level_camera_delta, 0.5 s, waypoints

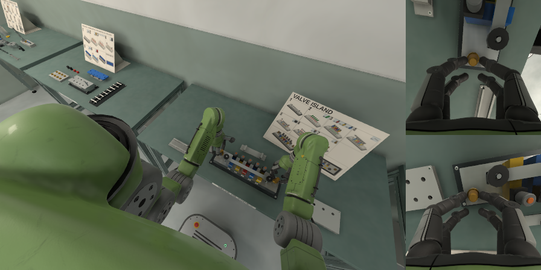R 371 716 249, -11 98 -14, -78 0 62, 20, tips 18 -18 146, 18 18 147, -18 17 146, -18 -17 146. L 85 716 397, 16 98 -7, -43 0 -91, 19, tips 19 18 147, 18 -18 147, -18 -17 146, -18 17 146. Base. Camera 784, 0 82 57, 100 0 0

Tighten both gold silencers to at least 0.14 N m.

R496500502500465500499t500500500i500500500m500500500r500500500 L500500496500469500501t500500500i500500500m500500500 B500500500
